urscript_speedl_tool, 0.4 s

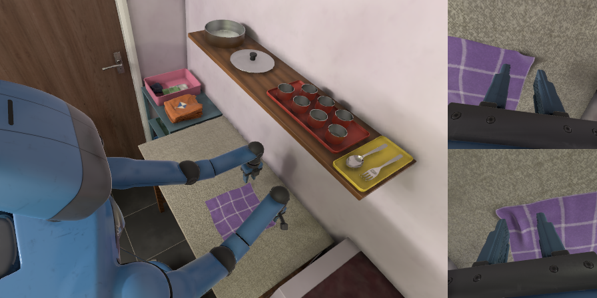R 281 1056 521, 3 100 2, -89 4 -46, 41. L 207 1065 755, 2 100 2, 89 -3 46, 36. Base. Camera 1147, 5 75 66, 100 -7 0

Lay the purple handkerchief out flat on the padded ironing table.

speedl(in_tool([-0.021, -0.107, 0.012, -0.10, 0.00, 0.00]), a=5) # right
rq_move(135) # right
speedl(in_tool([-0.018, 0.035, -0.011, 0.06, -0.01, 0.00]), a=5) # left
rq_move(146) # left
set_base([0.000, 0.000, 0.000])
